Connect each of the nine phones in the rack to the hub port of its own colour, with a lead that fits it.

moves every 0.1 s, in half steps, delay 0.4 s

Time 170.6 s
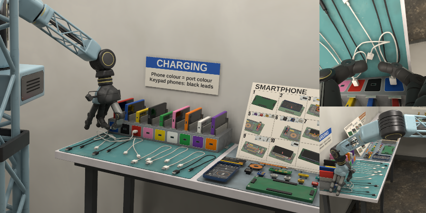C511 R459611684517598487433521571021t500477658i530625656m500521660r470625657e369484633

R502510491506504509500
R506512491509504512500
R509516492508504511500
R507520492506502507500
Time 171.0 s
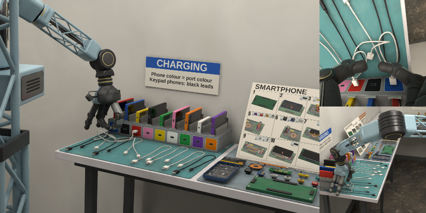C511 R459612684517598487433521571021t500477658i530625656m500521660r470625657e369484633

R504520497
R504516499
R502512500
R502510500
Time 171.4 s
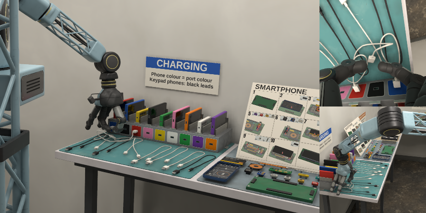C511 R460615682509599492434511574021t500477658i530625656m500521660r470625657e376481633

hold
hold
hold
Rt500502500m500498500
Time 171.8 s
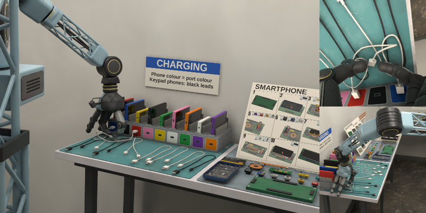C511 R461618682508599493434511574021t500477658i530625656m500521660r470625657e377483634

R498500500t500506500m500495500
R498500498m500495500
Rm500495500
Rt500503500m500495500
Rt500503500m500495500
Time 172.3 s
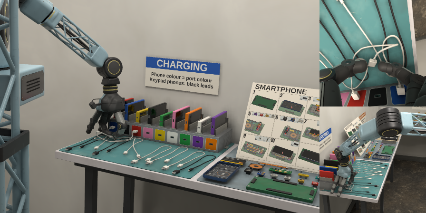C511 R461619682508599493434511574019t500477658i530625656m500520660r470625657e377483634

Rt500499499m500499499
Rt500503498i500497503m500494497r500497502
Rt500506496i500494505m500490494r500493506
Rt500508496i500493506m500487494r500493506
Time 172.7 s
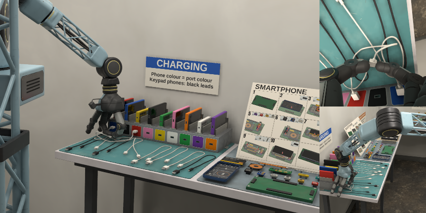C511 R461619682508599493434511574009t500482658i530625656m500515661r470625657e377483634

Ri500492506r500492506
Ri500492506r500492506
Ri500492506m500487493r500492506
Rt500509495i500492505r500492506
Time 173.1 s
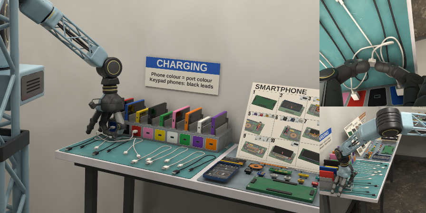C511 R461619682508599493434511574008t500482658i530621660m500514660r470621660e377483634

R502498498i500492505
R501494496i500492505r500492506
R499490496i500492505
R499488494i500492505r500492505
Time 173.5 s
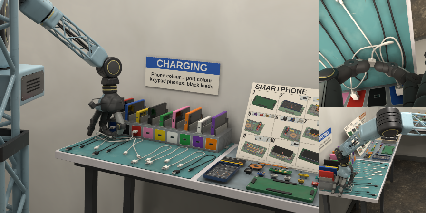C511 R461619682508599493433510574008t500482659i530612667m500513661r470616664e377483634

R497486495i500492504r500493504
R497482495r500494504
R497484496r500493504
R500486498
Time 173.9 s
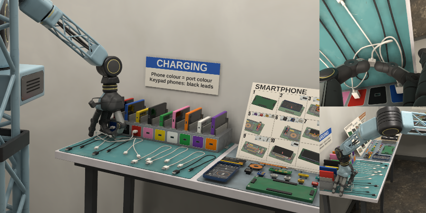C511 R460617681508599494434510574008t500482659i530602673m500513661r470610668e377481633

R500490498i500498500r500498501
Rr500498501
hold
R502500500
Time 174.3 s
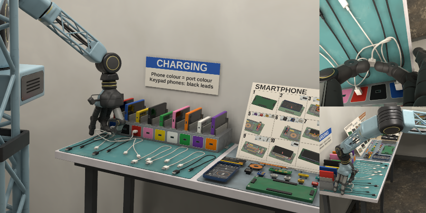C511 R460614680508599493434510574008t500482659i530596676m500513661r470602673e375479633

hold
hold
R500496498t500511494i500503500m500484491
R497492496t500517490i500505498m500475483r500501499
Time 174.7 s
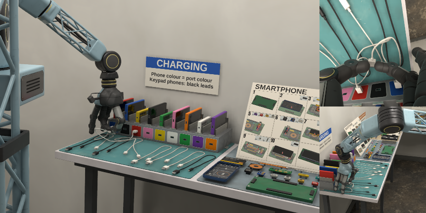C511 R460613680508599493434511574008t500482659i530594676m500513661r470600674e375478632

R496486493t500522485i500503499m500468476
R496482491i500499500r500499500
R498478490502496500500t500522485i500498501m500467476r500497501e496470491
R496476491506494499500t500523484i500498501r500496502e496462489
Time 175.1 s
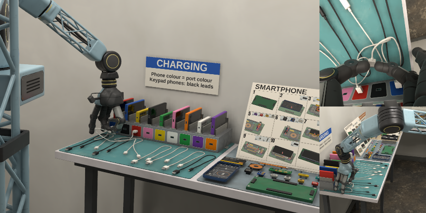C511 R460613680508599493434511574008t500482659i530595676m500513661r470599675e375478632

R498476490508492498500i500498501m500468476r500496501e493462487
R498476492507490496500e493460485
R498480492507488496500t500525481m500472481e497462486
R499482494509486496500t500524483m500479490
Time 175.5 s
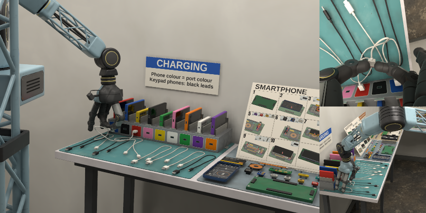C511 R459608678509599495432510573007t500482660i530596675m500512660r470598675e374472630

R504488497511486494500
R504490501511486494500t500523483m500479488
R505496503511486494500t500524482m500477485
R506500507511488494500
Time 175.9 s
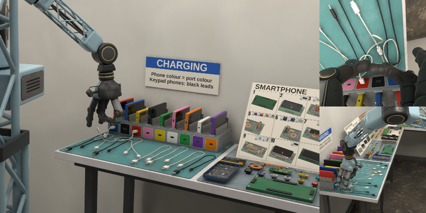C511 R459604676511599502427507568000t500483660i530595676m500502652r470594676e373463627

R505502503507492496500
Rt500522483i500495502m500478487r500496502
Rt500519486i500491504m500483491r500493503
Rt500516489i500491503m500487495r500491503
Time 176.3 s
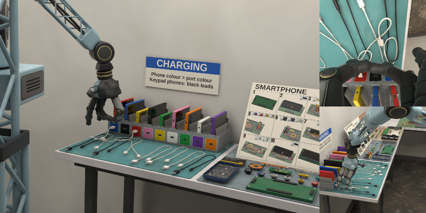C511 R460602677515598511420505560000t500485661i530595676m500503654r470594676e375458625

R497504496500498502500t500513490i500499500m500491496r500499500
R492510489503496504500t500504494i500517492m500503501r500518492
R488518484508494509500t500495498i500526487m500515505r500532483
R483524479513490514500t500492499i500531481m500518506r500525486
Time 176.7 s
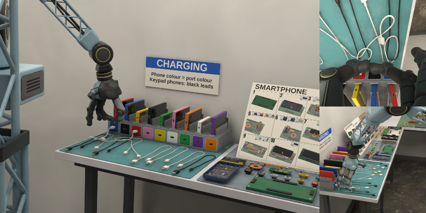C511 R460602677516598514419505558000t500485661i530589678m500503654r470590678e376456625

R485524479518486517500t500492500i500519487r500516489
R486522482518484519500i500514490m500507502r500511492e598472491
R487522488521482520500t500498499e582496499
R488526492523480522500t500500499r500505496e575514505
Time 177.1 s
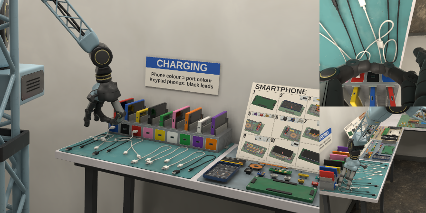C511 R458605675511598518417499555004t500484658i530606670m500510657r470610668e385451624

R493528495523482520500m500499500e567524508
R495528503517488515500e548530512
R493526508510494508500
R493522508505498503500
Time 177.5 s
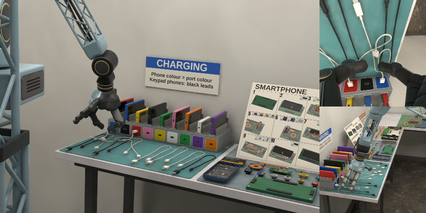C511 R454611672495594532412481543020t500477658i530624657m500520660r470624658e403449623

R497516505502500502500
hold
hold
hold
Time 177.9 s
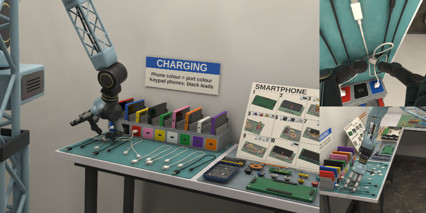C511 R453616673485590541411470534019t500478658i530625657m500520660r470625657e409455626

hold
R500502502t500503500m500498500
R498504502t500502499i500499501m500496498r500499501
R498504502t500501500i500500499m500499500r500500499
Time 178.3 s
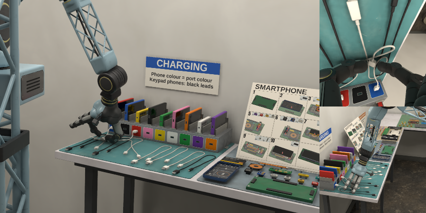C511 R452618673485589542411469534019t500478658i530625657m500520660r470625657e410456626

R499504504t500501500i500499501m500497499r500499500
Rt500504498i500495504m500493497r500496503
R498502502t500501500i500501500m500499500r500501499
Rt500500501m500503502r500502499
hold
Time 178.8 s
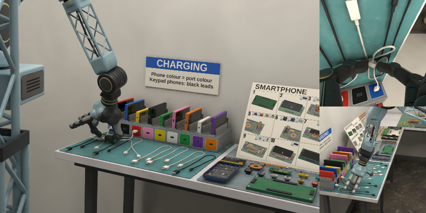C511 R452618674485589542411469534015t500479657i530624658m500517659r470624658e410456626

hold
Rm500501500
hold
hold
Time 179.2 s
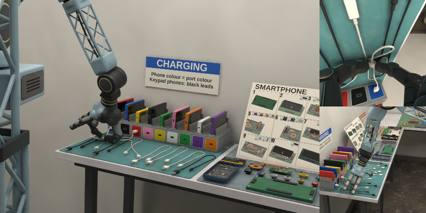C511 R452619674485589542411469534012t500480657i530623658m500515659r470624657e409457627

Rt500504500m500496500
Rt500505500m500495500
Rm500495500
Rt500499500m500499500
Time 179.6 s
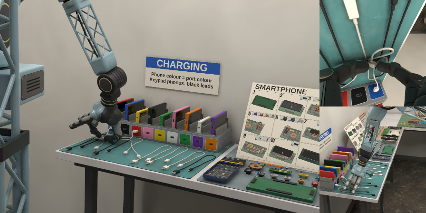C511 R452619674485589542411469534014t500480658i530624657m500518660r470625657e409457627

Rt500502498i500499501m500495497r500499501
Rt500504497i500493506m500491495r500495504
Rt500506497m500489495r500491508
Ri500492506
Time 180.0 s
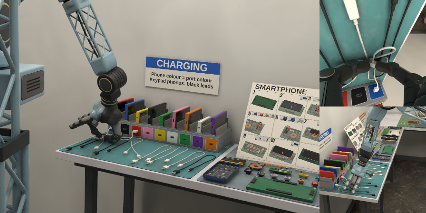C511 R452619674485589542411469534009t500483658i530624657m500515661r470625657e409457627

Ri500492506r500492506
Rt500507496i500492506m500489494r500492506
Ri500492505r500492506
Ri500492505r500492505
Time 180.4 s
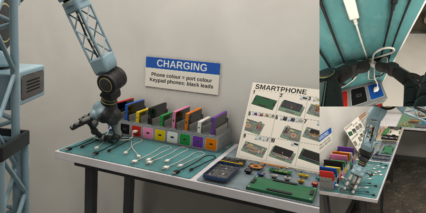C511 R452619674485589542411469534009t500482658i530619662m500514660r470619662e409457627

Ri500492505r500496503
Ri500492505
Ri500492504r500498501
Ri500495502r500500499
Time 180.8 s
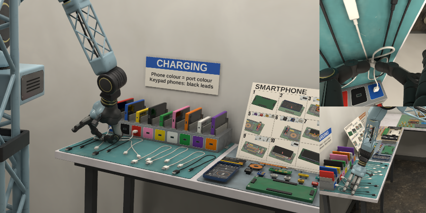C511 R452619674485589542411469534009t500482658i530609669m500514661r470610669e409457626

R500500500500500498500
R500496498497500496500i500496501
R499490496496500493500
R499486496496500489500
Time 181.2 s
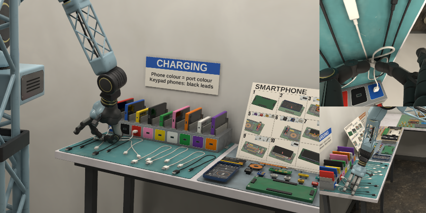C511 R452619674485589542411469534009t500482658i530599675m500514661r470604673e409457627

R499484496493500485500
R499482496490500484500
R499484496493500485500
R501484496495500487500
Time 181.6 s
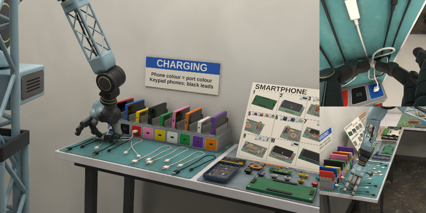C511 R452618674488591540410473534009t500482658i530594676m500514661r470602674e406454626

R502490498496500491500
R500494498497500495500
R498498498497500496500
hold
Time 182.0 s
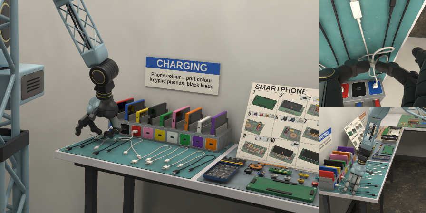C511 R452614673498594535408485535009t500482658i530594676m500514661r470602674e398451624

R500500500
hold
hold
Ri500507497r500503498
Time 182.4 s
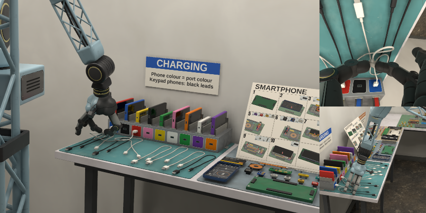C511 R452613672502594533407490535009t500482658i530594676m500514661r470602674e396450624

hold
Ri500507497
Ri500507496r500503498
Ri500507496
Ri500506496r500503498
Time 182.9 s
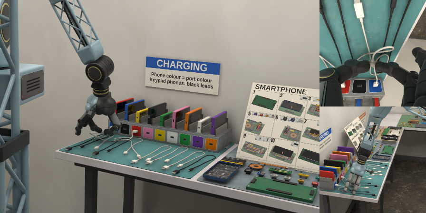C511 R452613672502594533407490535009t500482658i530597675m500514661r470601675e396450624

Ri500506496r500503498
Ri500506496r500503498
hold
hold
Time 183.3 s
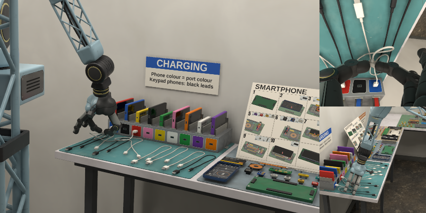C511 R452613672502594533407490535009t500482658i530606670m500514661r470599676e396450624

R506498491
R514498481500502500500
R526496470500504502500
R533496464500504502500
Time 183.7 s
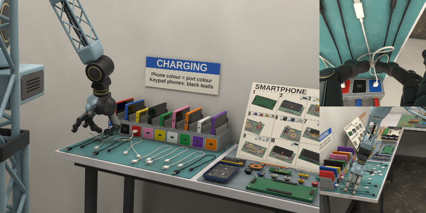C511 R452613672502594533407490535009t500482658i530612666m500514661r470597677e396450624

R539498463500504500500
R541500463500504500500
R542502465502506502500
R542506467502506502500e522512506
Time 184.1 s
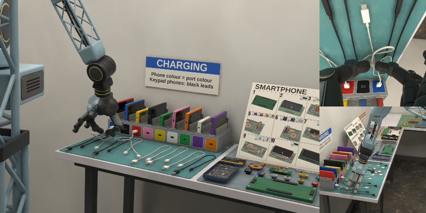C511 R456613668502594533408489537009t500482658i530612666m500514661r470597677e399449623

R539512469500506500500
R532518477500506500500
R521522485
R513524493
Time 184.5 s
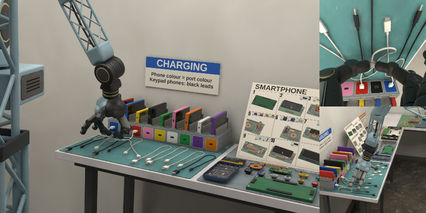C511 R465613660503594534409488541009t500482658i530612666m500514661r470597677e405450624

R504520497
R500516500
R500510500
R500508500
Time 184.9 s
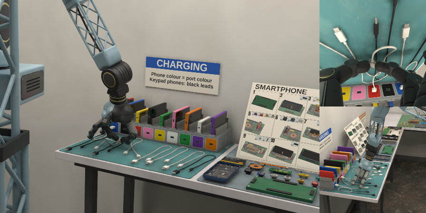C511 R471617655503594534411487543009t500482658i530612666m500514661r470597677e408455626

R500508500
R500508500
R500506500
hold
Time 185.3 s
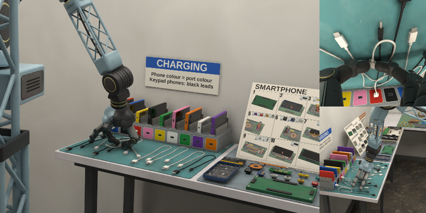C511 R471620655504594534411488543009t500482658i530612666m500514661r470597677e408457627

hold
R500506500
hold
R500508500i500506496r500503499
